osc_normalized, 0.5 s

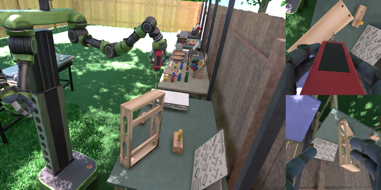R 452 -475 1371, 39 41 -82, -77 63 -5, 55, tips 0 -37 145, 12 35 146, -12 36 147. L 794 160 1505, 0 0 -100, 86 52 0, 35, tips 0 25 144, 12 -26 146, -12 -26 146. Base. Camera 1229 -900 1867, -39 80 -46, 88 47 6

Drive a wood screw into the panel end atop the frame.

[0.000, -0.003, -0.001, 0.000, 0.000, 0.000, 0.12, 0.000, 0.000, 0.000, 0.000, 0.000, 0.000, 0.000, 0.000, 0.000, -0.180, -0.720, 0.000, -0.005, 0.004, -0.163, 0.68, 0.000, 0.000, 0.000, 0.000, 0.000, 0.000, 0.000, 0.000, 0.000, 0.000, 0.000, 0.000]
